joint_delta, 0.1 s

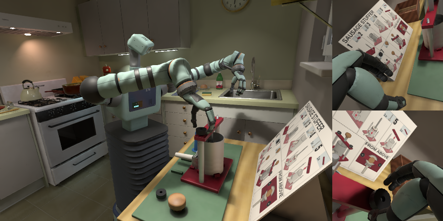R joints 102 50 -70 82 97 -94 87, 635 -122 231, -1 0 -100, 100 -5 -1, 48, tips 13 9 104, 18 69 105, 3 70 105. L joints 80 92 -53 98 141 -75 28, 509 301 261, -15 -31 -94, -91 42 0, 39, tips 13 -13 104, 18 -65 106, 4 -65 105. Torso joints 225. Base. Camera 976 -551 448, -74 61 -28, 65 76 -6

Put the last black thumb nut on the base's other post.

R504525487529506477559504t500498500i500502500m500502500 L501500500500499500501501t500500500i500499500m500499500 B500500500
